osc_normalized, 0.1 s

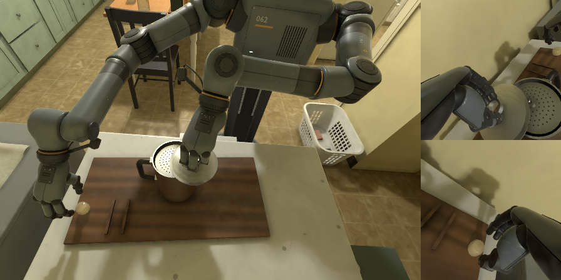R 695 -514 77, 0 0 -100, 100 -1 0, 42, tips 17 18 124, 26 76 125, 6 76 125, -13 40 67. L 594 -198 230, 0 -1 -100, -98 18 -1, 23, tips 17 -22 124, 25 -63 125, 6 -61 126, -13 -42 57. Base. Camera 859 -153 648, -62 -3 -79, -14 99 8

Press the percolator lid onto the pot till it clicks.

[0.000, 0.000, 0.000, 0.000, 0.000, 0.000, 0.12, 0.000, 0.000, 0.000, 0.000, 0.000, 0.000, 0.000, 0.000, 0.000, 0.000, 0.000, 0.000, -0.013, -0.043, -0.003, 0.000, 0.000, 0.000, 0.82, 0.000, 0.000, 0.000, 0.000, 0.000, 0.000, 0.000, 0.000, 0.000, 0.000, 0.000, 0.000, 0.000, 0.000, 0.000]
